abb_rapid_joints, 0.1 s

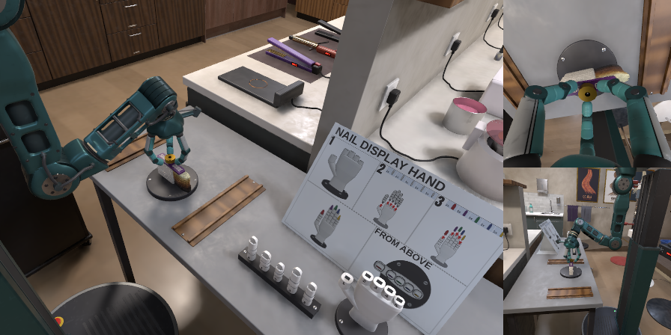R joints 5 -6 128 34 -97 132, 359 35 100, 0 0 -100, -59 -81 0, 36, tips 0 -27 152, 23 13 152, -23 13 152. Torso joints 752. Base. Camera 17 -617 701, 54 52 -66, 74 -67 8
MoveAbsJ [5.3,-6.2,127.8,33.8,-97.2,132.3], vmax, fine, tool0;
g_MoveTo 36.3;
Set_thumb [0.0,-26.5,152.0];
Set_index [23.2,13.4,152.0];
Set_middle [-22.6,13.0,152.3];
Set_torso [752.0];
Set_base [0.0,0.0,0.0];

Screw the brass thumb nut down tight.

MoveAbsJ [6.1,-2.4,124.1,40.3,-105.9,120.8], vmax, fine, tool0;
g_MoveTo 37.6;
Set_index [23.5,13.9,152.1];
Set_middle [-23.3,13.9,152.2];
